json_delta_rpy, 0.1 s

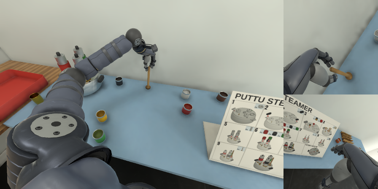R 451 -401 265, 0 0 -100, 100 0 0, 96, tips 15 -12 123, 21 106 124, 4 106 125, -13 107 122, -28 104 102. L 604 407 164, 1 0 -100, -100 0 -1, 27, tips 15 -25 124, 23 -68 125, 7 -68 125, -10 -40 66, -22 -39 60. Base. Head 40 45. Camera 112 52 540, 54 45 -71, 64 -77 0

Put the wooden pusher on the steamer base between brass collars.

{"left": {"grip": 0.19, "thumb": {"thumb_x": -0.1, "thumb_y": -2.5, "thumb_z": 0.0}, "index": {"index_x": 0.0, "index_y": 2.6, "index_z": 0.0}, "middle": {"middle_x": 0.0, "middle_y": 2.5, "middle_z": 0.0}}}
